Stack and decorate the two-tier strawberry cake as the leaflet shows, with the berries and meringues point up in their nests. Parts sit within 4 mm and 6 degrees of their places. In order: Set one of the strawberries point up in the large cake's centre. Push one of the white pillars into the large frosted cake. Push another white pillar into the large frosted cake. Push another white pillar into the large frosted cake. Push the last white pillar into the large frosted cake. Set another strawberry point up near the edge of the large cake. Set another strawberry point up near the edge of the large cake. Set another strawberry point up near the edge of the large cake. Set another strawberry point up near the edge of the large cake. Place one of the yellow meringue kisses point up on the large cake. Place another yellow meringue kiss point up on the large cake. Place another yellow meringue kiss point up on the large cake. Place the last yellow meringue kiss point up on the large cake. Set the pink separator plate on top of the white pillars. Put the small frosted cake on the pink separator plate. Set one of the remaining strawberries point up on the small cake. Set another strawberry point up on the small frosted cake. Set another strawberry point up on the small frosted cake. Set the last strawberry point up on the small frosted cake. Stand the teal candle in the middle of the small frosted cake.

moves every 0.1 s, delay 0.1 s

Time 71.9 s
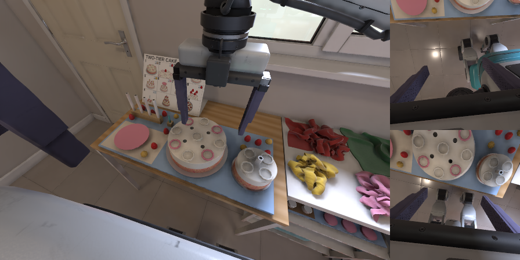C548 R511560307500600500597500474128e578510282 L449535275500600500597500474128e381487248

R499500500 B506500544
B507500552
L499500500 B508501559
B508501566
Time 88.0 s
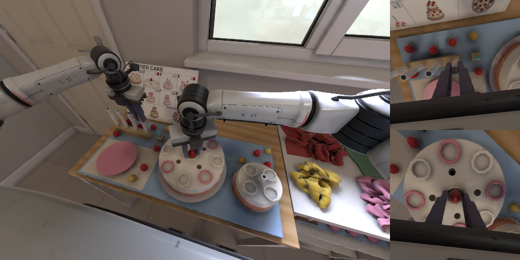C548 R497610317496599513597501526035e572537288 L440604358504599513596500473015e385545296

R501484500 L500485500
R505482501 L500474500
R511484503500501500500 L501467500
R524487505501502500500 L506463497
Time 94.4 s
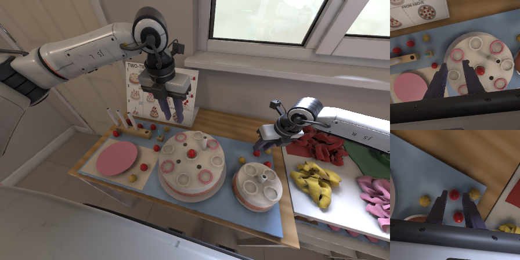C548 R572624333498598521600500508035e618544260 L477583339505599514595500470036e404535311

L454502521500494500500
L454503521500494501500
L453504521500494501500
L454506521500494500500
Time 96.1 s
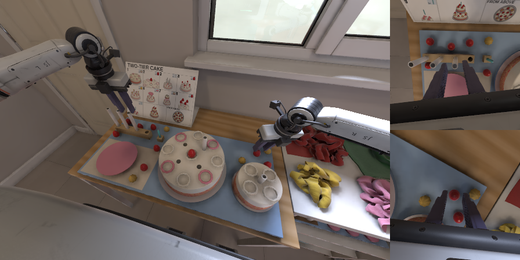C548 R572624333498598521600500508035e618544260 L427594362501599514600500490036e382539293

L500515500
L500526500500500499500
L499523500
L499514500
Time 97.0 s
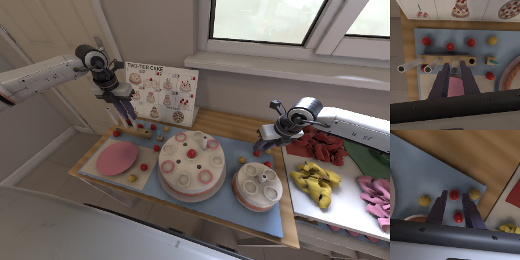C548 R572624333498598521600500508035e618544260 L426604362502599514600500491025e381542292

hold
hold
L500499500
L500494500
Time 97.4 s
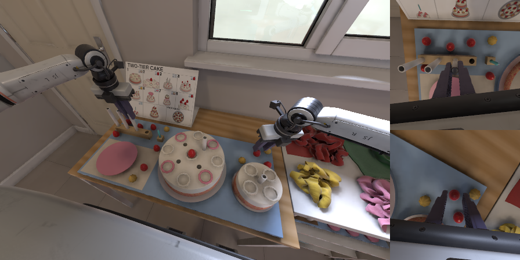C548 R572624333498598521600500508035e618544260 L426604362502599514600500491015e381542292

L501486500
L500476500
L501469499e502488504
L504464497
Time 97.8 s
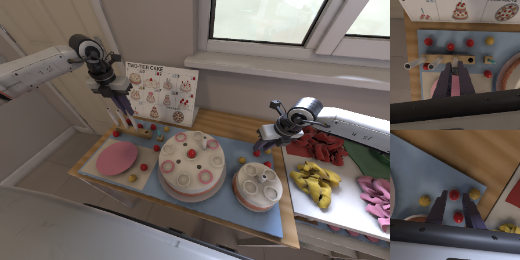C548 R572624333498598521600500508035e618544260 L427594362502599514600500491015e382539292

L508463493500501500500
L518464485501501500500
L527467478502501500500
L533471474502502500500
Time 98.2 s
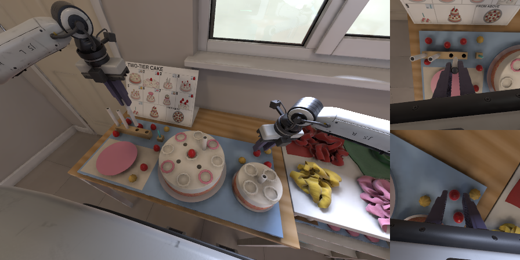C548 R572624333498598521600500508035e618543260 L434579356502599516599500489015e383535294

L535476472502503499500
L537480470502503499500
L537482469502503499500
L538484468502503499500
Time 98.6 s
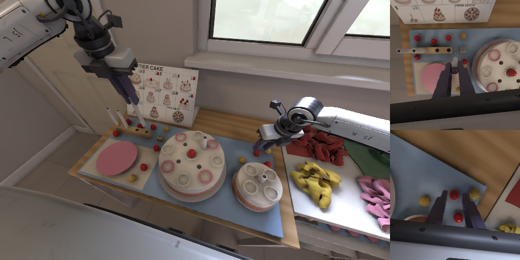C548 R572624333498598521600500508035e618543260 L450569343503598520599500485015e386532297

L539487468503502499500
L540489468503502499500e517483513
L540491468502503499500e520478513
L540493468502503499500e523479514
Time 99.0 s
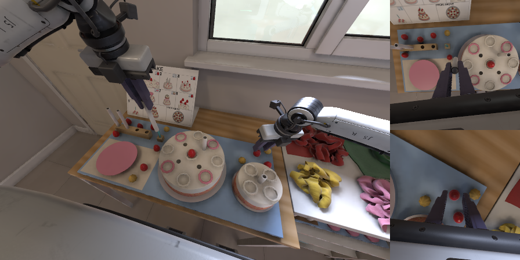C548 R572624333498598521600500508035e618544260 L467564329505597525598500482015e394525303

L540496468502503499500e527476513
L540498467502503499500e532476513
L541501467503503499500
L540506468503503499500
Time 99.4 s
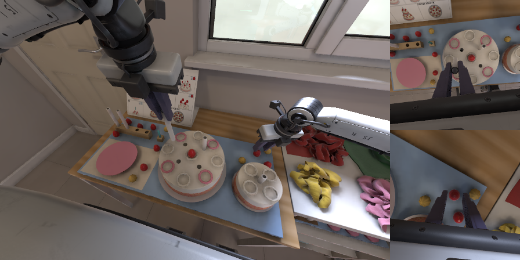C548 R572624333499598521600500508035e618544260 L485563315506595529597500477015e409515310

L539510469502503498500
L535517472502502499500
L529524476502502499500
L520526484
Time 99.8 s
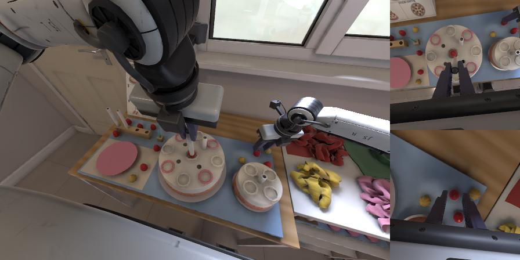C548 R572624333498598521600500508035e618543260 L500570302508594533597501474015e428513315

L511524491500501499500
L505520496
L502515499
L500509500
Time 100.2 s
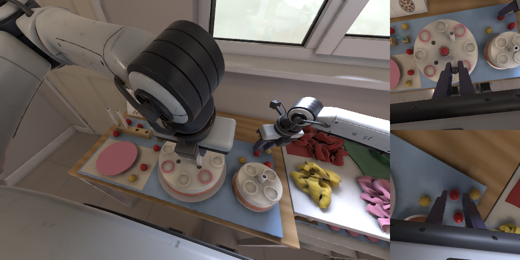C548 R572624333498598521600500508035e618543260 L503579300509594533596500474015e433517317

hold
hold
hold
L500502500501500500500
L500505499
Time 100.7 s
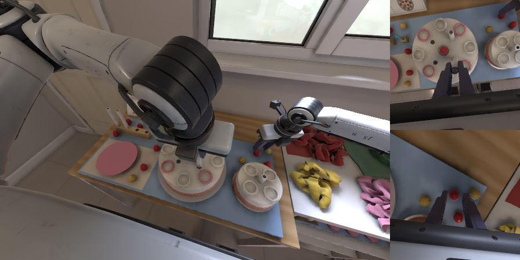C548 R572624333498598521600500508035e618544260 L503580300509594533596500473015e433517317

L500504498e501498500
L499502498
L499501498
L500502499499500500500
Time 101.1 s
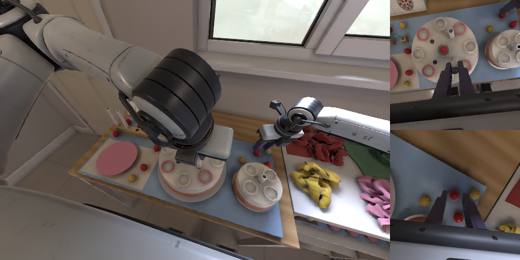C548 R572624333498598521600500508035e618544260 L503582299509594533596500473015e433517317

L502501505494500502500
L503501512489500503500
L504502515487500503500
L504503514488500503500
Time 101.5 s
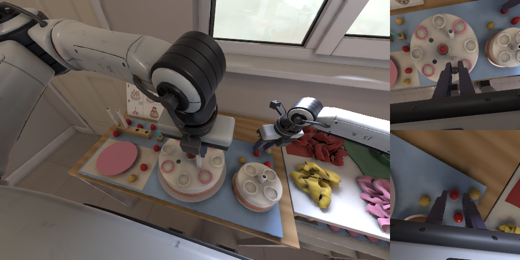C548 R572624332498598521600500508035e618544260 L504582303506598520596500473015e430520318

L502502508493500502500
hold
L500500500
hold
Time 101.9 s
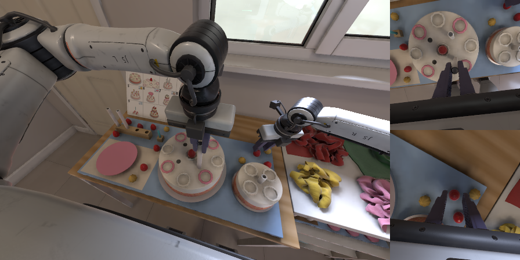C548 R572624333498598521600500508035e618544260 L505583305504599514596500473015e430522318

L500502500
L500510500
L500520500
L500530500
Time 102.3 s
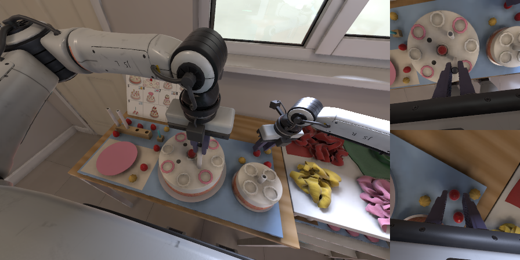C548 R572624333498598521600500508035e618544260 L505588305504599514596500473015e430524318

L500535500
L500530500
L500520500500500500521
L500510500
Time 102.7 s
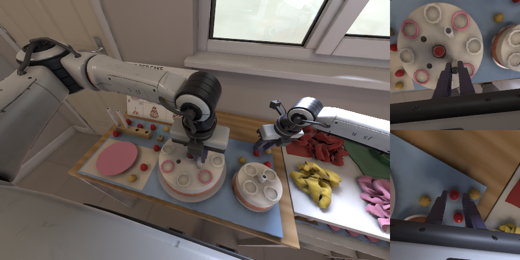C548 R572624333498598521600500508035e618544260 L505600305504599514596500473015e430531319

hold
hold
hold
hold
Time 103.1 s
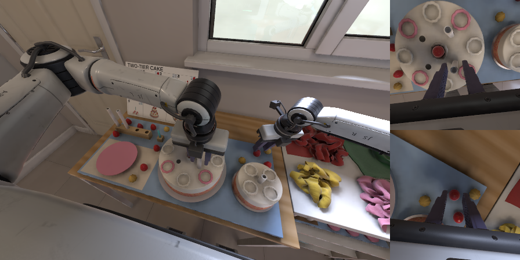C548 R572624333498598521600500508035e618544260 L505601305504599514596500474036e431532319

L500498500
L500490500
L499481501
L496476503
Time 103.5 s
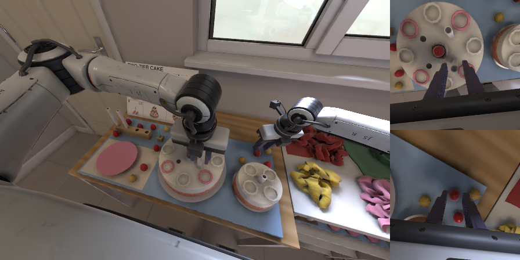C548 R572624333498598521600500508035e618544260 L505597305504599514596500474036e430529319

L491476506
L480476513500499500500
L468478521500498500500e463491490
L460482526500498500500e456495486
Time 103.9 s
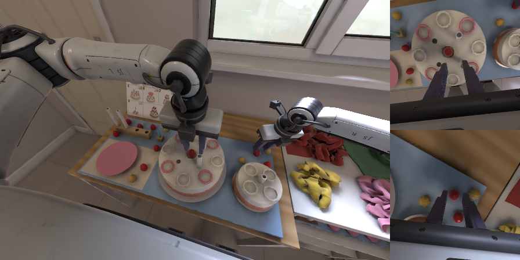C548 R572624333498598521600500508035e618544260 L496586311504599514597500475036e420525316

L457487528500498500500e456500483
L456492529500497501500e457503481
L456495530500497501500e459503479
L455497530500497501500
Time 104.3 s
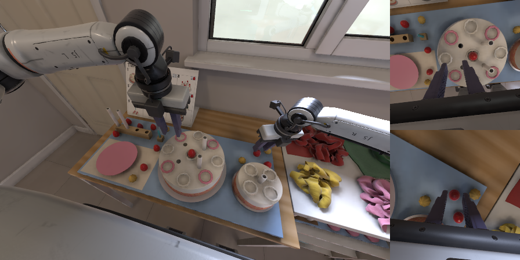C548 R572624332498598521600500508035e618544260 L477582324503599514598500479036e400526308

L455498530
L455500530500498500500
L455501530500497500500
L455502530500497501500
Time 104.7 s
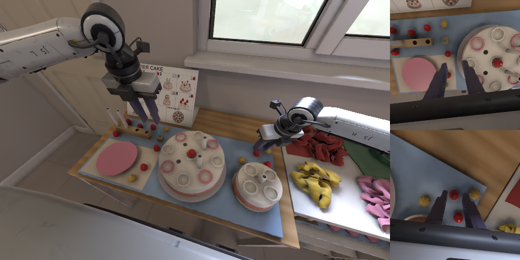C548 R572624333498598521600500508035e618544260 L457582337503599514598499482036e387529298

L456504530501497501500
L456505530501497500500
L456505530
L456507530500498501500
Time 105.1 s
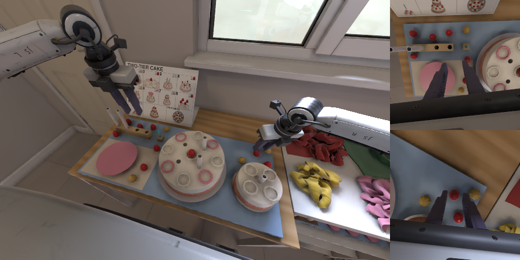C548 R572624333498598521600500508035e618544260 L440583348503599514599499485036e382531293

L456509529500497501500
L456511529501497501500e495500493
L459513527501498501500
L470513520501498500500
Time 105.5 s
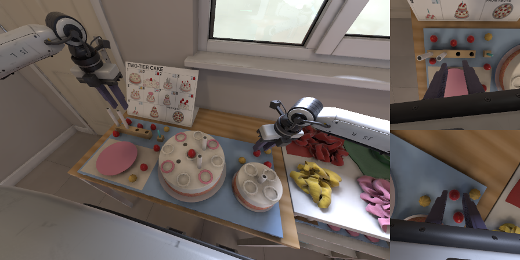C548 R572624333498598521600500508035e618544260 L419588362502599514599500489036e379533289

L482514512
L492512506
L498511502
hold
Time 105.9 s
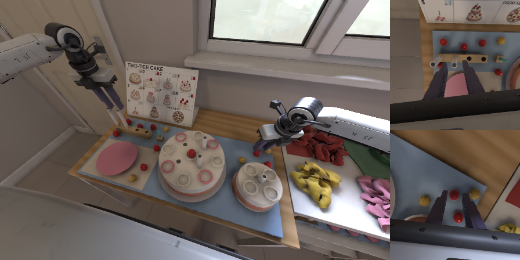C548 R572624333498598521600500508035e618543260 L414594366502599514600500490036e379534289

L500502500
hold
hold
L500515500500500501489
L499527500499499501500
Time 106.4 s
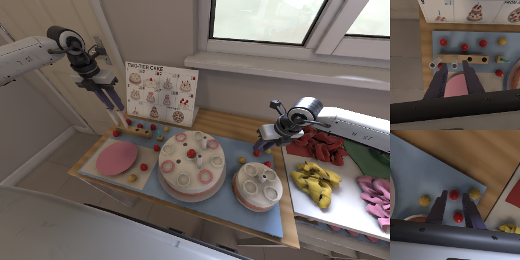C548 R572624333498598521600500508035e618543260 L413595366502599515600500490036e379535289

L499524500
L499514500
hold
hold
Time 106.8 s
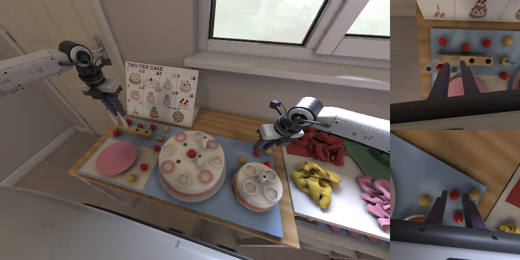C548 R572624333498598521600500508035e618543260 L413604366501599513600501491025e379537289

L501500500
L501500500500500500475
hold
hold
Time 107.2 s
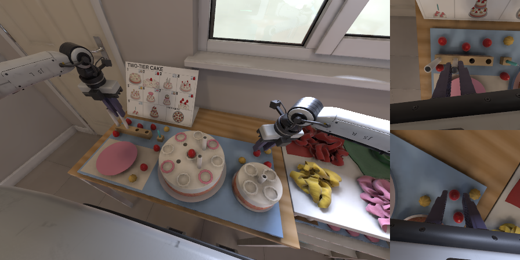C548 R572624333498598521600500508035e618543260 L413604366501599514600501491015e379537289

hold
L500496500
L500489500
L500480500
L500471500
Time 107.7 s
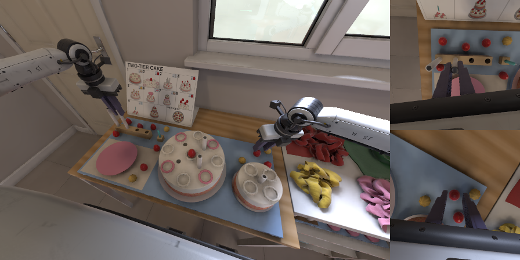C548 R572624333498598521600500508035e618543260 L413599365501599514600501491015e379536289

L503465499
L507463496501501500500
L517464491502502500500
L529467484502502499500
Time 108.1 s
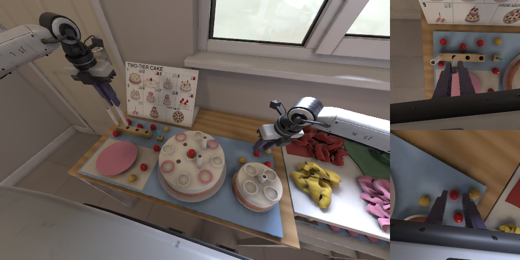C548 R572624333498598521600500508035e618543260 L417584364501599515599500490015e379532289

L539473479502502499500
L544479476503503499500e504491504
L547484475503503499500e505490505
L548488474503503499500
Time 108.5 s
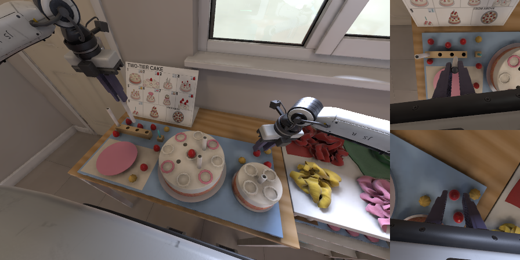C548 R572624333498598521600500508035e618544260 L435574354503598520599500486015e381529291

L548491474503503499500
L548493474503504499500
L548495474503504499500
L548498474503503499500
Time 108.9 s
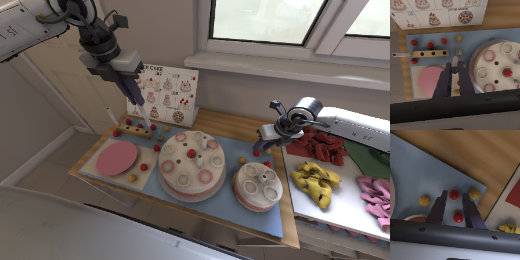C548 R572624333498598521600500508035e618544260 L454571344504597525598501482015e385527295

L549500474503503498500
L549503474503504498500e527488519
L547507474503504499500e531489520
L545511475503503499500
